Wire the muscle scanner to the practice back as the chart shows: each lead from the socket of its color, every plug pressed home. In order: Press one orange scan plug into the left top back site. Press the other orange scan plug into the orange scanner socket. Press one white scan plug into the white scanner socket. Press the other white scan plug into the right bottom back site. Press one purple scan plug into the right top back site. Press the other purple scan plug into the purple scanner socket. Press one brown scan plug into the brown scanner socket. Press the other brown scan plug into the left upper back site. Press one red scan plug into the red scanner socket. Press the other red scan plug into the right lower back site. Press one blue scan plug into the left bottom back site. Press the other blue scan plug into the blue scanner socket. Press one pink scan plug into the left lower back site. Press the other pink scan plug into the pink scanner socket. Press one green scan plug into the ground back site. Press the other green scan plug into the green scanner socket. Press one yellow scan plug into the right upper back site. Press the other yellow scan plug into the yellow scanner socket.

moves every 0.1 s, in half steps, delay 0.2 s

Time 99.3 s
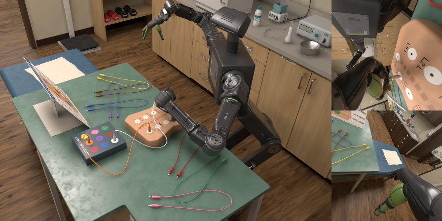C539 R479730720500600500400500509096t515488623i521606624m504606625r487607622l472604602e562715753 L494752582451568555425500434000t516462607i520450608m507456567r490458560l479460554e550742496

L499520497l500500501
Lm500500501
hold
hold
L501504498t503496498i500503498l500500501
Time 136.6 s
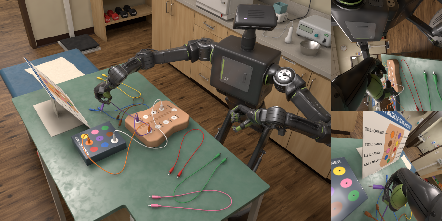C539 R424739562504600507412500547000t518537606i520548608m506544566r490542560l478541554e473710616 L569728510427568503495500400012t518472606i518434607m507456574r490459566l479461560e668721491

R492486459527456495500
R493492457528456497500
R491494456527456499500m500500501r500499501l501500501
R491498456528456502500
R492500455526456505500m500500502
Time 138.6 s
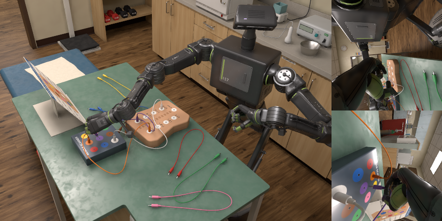C539 R414749526448563558425500433000t518537606i520548608m507544568r490541561l479540555e486711585 L570728510427568503495500400012t518472606i518434607m507456574r490459566l479461560e668721491

R503498508497500503500e492494507
R509498513492502507500
R511500518490506513500
R511502518488506512500
R509504513491504509500
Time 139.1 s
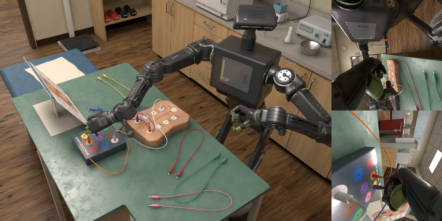C539 R415749527447563556425496434000t518537606i520548608m507544567r490541560l479540554e484710588 L570728510427568503495500400012t518472606i518434607m507456574r490459566l479461560e668721491

R503506508
R501506503
R501506503
R501506503
R501506503
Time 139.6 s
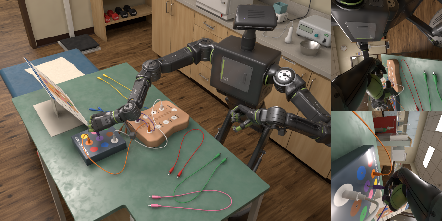C539 R417750529444563554424486437000t518537606i520548608m507544567r490541560l479540554e482712592 L569728510427568503495500400012t518472606i518434607m507456574r490459566l479461560e668721491

R504504502
R509500500
R512500499
R512502499
R512502499m500500501
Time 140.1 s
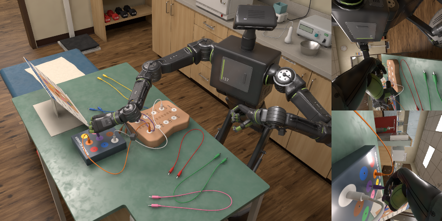C539 R417752529444563554424486437000t518537606i520548608m507544567r490541560l479540554e482712592 L570728510427568503495500400012t518472606i518434607m507456574r490459566l479461560e668721491

R512502499t500504498r500500501
R510502498500498496500t500505498i501495496
R506502501503496488500i501494496
R502502501506494483500t500506497i501493495
R499502502505494480500t500507496m500500499r500500499
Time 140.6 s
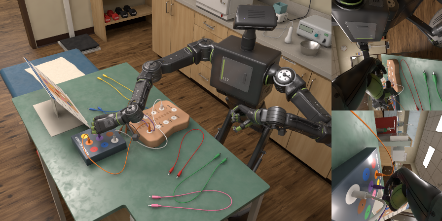C539 R420752528445564554424487437000t518537606i520548608m507544568r490541561l479540555e482713592 L570728510427568503495500400012t518472606i518434607m507456574r490459566l479461560e668721491

R501502503503496484500i501492494
R501500503501498492500t500508496l500500499
Rt500509495i502491493m500500499r500501499
Rm500500498r500501498
Rt500510495i502490493l500500499
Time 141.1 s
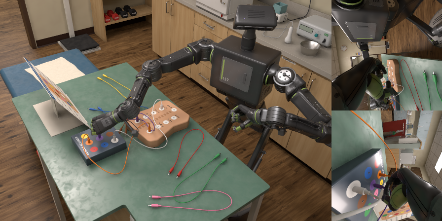C539 R420753528452569554425500433000t519537606i520548607m507544567r490541560l479541554e482711591 L569728510427568503495500400012t518472606i518434607m507456574r490459566l479461560e668721491

Rt500510494
R501502503t500511494i502489492
R499506502
R499508502t501512493i503488491
R501512503t501513493
R501514503t501513492i503487490
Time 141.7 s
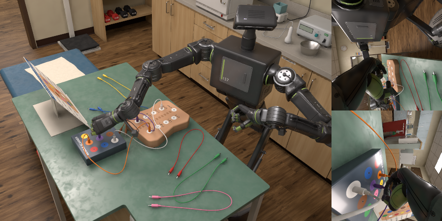C539 R420753528451569554425500433000t519537606i520548607m507544566r490542558l478541553e483711591 L570728510427568503495500400012t518472606i518434607m507456574r490459566l479461560e668721491

R501518503t501514492
R501520503i503486490m500501500
R501522503t501515491i503486489
Ri503485489m500501499
Rt501516490r500500499l500501499
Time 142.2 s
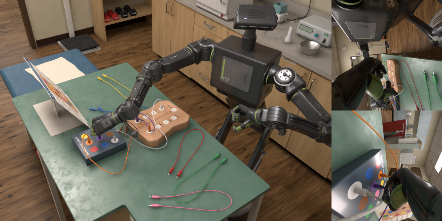C539 R420754528451569554425499433000t518538606i520548607m507544565r490542558l478541553e483712591 L570728510427568503495500400012t518472606i518434607m507456574r490459566l479461560e668721491

Ri504484488
Rt502517490r500501499
R501508503t501515491i503487489
R500500504t500506498i501498496m500498503r500499502l501498502
R500496504t499495500i498512500m499499504r500498506l501497504
Rt499491501i498517501m499499508r500499504l500499504
R501494503t499488503i498517501r500499503l500500503
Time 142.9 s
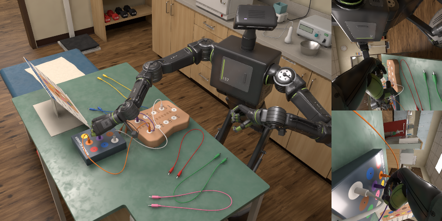C539 R420754528452569554425500433000t518538605i520550607m507544566r490542559l479540553e483712591 L569728510427568503495500400012t518472606i518434607m507456574r490459566l479461560e668721491

Rt499493501i498509501m500500502r500500502l500500502
Rt500498500i500502500m500500502
Ri500499500r500500502l500500502
Rr500500502
Ri500499500l501500502
Rr500500502
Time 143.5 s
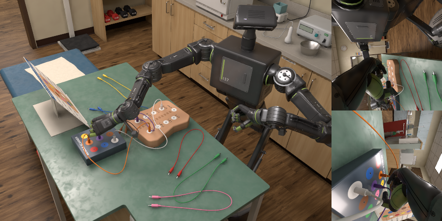C539 R420754528452569554425500433012t517528607i518566608m506543574r490541564l478539558e483712591 L570728510427568503495500400012t518472606i518434607m507456574r490459566l479461560e668721491

R500498504
hold
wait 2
R511478490t500501499i500498499r500500499
R524454480498502499500t500504498i500496498m500500499r500500498l500500498
R533434486494516495500t500502499i500498499m500501500r500500499l500500499
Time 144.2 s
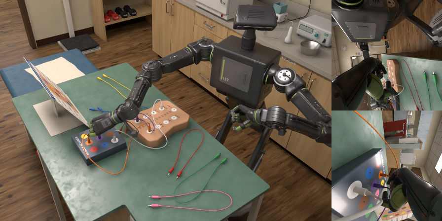C539 R419754528452569554425500433011t518528607i518566608m506543574r490541566l479539560e483712591 L569728510427568503495500400012t518472606i518434607m507456574r490459566l479461560e668721491

R535428501487532490500t500504499i500496499m500501498r500500498l500500498
R535436516483542488500t500499501i500501501m500500501r500500501l500500501
R532450530481546489500t500498501e508468488
R531466538478548490500m500500502e500474500
R531480543477548492500
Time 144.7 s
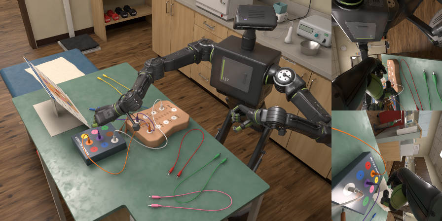C539 R428739526468576556413500450006t518532605i518562607m506544572r490540564l479539558e486704585 L570728510427568503495500400012t518472606i518434607m507456574r490459566l479461560e668721491

R533496544478546495500
R532502541477546496500
R529516537477548496500
R527528532478548499500e491520520
R522538528477548503500e487506523
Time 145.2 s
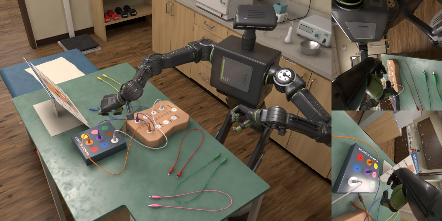C539 R438735536496589546400499492009t518529606i518564607m506543574r490540566l479539559e483703590 L570728510427568503495500400012t518472606i518434607m507456574r490459566l479461560e668721491

R519544526478548505500e487498523
R517548521480548506500e493502516
R516552518480546506500e494514513
R514554517481542509500e494524513
R513554515482538510500e496524514
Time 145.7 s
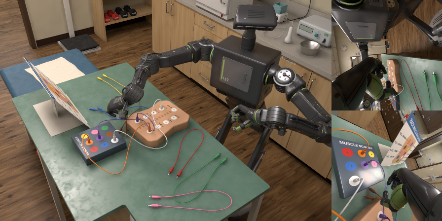C539 R445746542508597524407499537009t518529606i518564607m506543574r490540566l479539559e479705596 L569728510427568503495500400012t518472606i518434607m507456574r490459566l479461560e668721491

R510554511489526506500e498516504
R506544507495514502500e501508503
R502524505e501502498
Re501500498
R499496502499500502500
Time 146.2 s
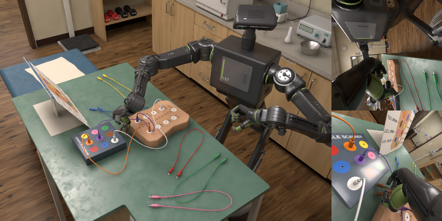C539 R447761544507599508422500562009t518529606i518564607m506543574r490540566l479539559e478710600 L569728510427568503495500400012t518472606i518434607m507456574r490459566l479461560e668721491

hold
hold
R498508514e496496509
R495518526501498498500e492496518
R497518531e490498526
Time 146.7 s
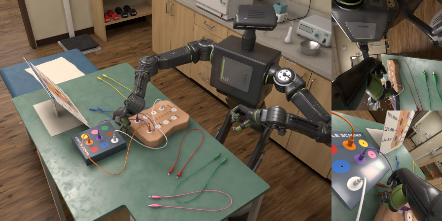C539 R447762544506599508422500563009t518529606i518564607m506543574r490540566l479539559e478710600 L569728510427568503495500400012t518472606i518434607m507456574r490459566l479461560e668721491

R497518530
R500516520
R501514512
R501512507
R500508504
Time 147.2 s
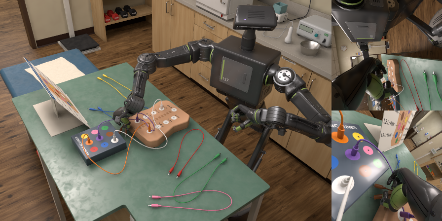C539 R446767550507599508421500562009t518529606i518564607m506543574r490540566l479539559e476710606 L569728510427568503495500400012t518472606i518434607m507456574r490459566l479461560e668721491

hold
Rr499500501
hold
hold
R502504501
R502506501t500500501r500500501
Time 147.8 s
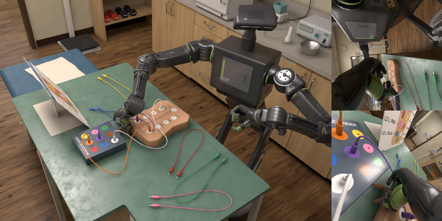C539 R447769551507599509421500562009t518529606i518564607m506543574r490540566l479539559e476711606 L570728510427568503495500400012t518472606i518434607m507456574r490459566l479461560e668721491

hold
R502506501
hold
Rr500499501
Rt500499500m500500501
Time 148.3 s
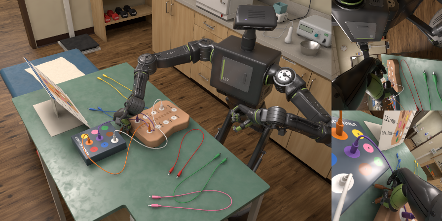C539 R447769551507599509422500562009t517530606i518564607m506543574r490540566l479539559e476711606 L570728510427568503495500400012t518472606i518434607m507456574r490459566l479461560e668721491

Rt500498500
Rt500504500i500496500r500500501
hold
Ri500495500
Rt500502500i500495500
Rt500502500i501495500
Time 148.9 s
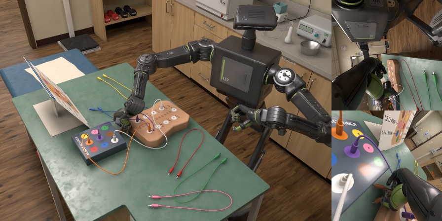C539 R447769551507599509422500562005t517533606i518562608m506543574r490540566l479539559e476711606 L570728510427568503495500400012t518472606i518434607m507456574r490459566l479461560e668721491

Ri501495500
Rt500502500i501495500
Rt500503500i500495500r500501500
Rt500501500i500495500
Rt500502498i500497498m500500499
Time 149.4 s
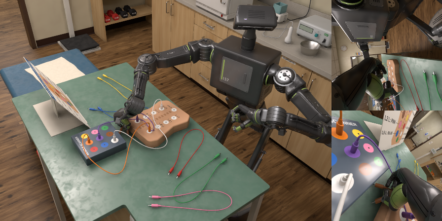C539 R447769551507599509422500562000t518536607i519555608m506543574r490540566l479539560e476711606 L570728510427568503495500400012t518472606i518434607m507456574r490459566l479461560e668721491

Rt501508495i502492495m500500497r500500498l500500498
Rt502514492i503488491r500500497l501500497
Rt502514493i503487492m500500497
R504498500i502488492m500500497r500500497l501501497
R504492500m500500497
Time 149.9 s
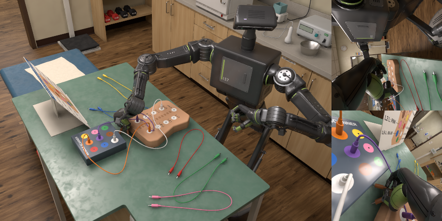C539 R446769551507599509422500562000t518537606i520552607m506543572r490541564l479539558e476711606 L569728510427568503495500400012t518472606i518434607m507456574r490459566l479461560e668721491

R504480500m500500497r500500497l500500498
R503468499m500500497r500500497l500500498
R502460501t501509495i502492495m500500497l500500498e499472497
R501462503t500505498i501495498m500500497r500501497l500501498e499468497
R501476503m500500497l500501498e500480496
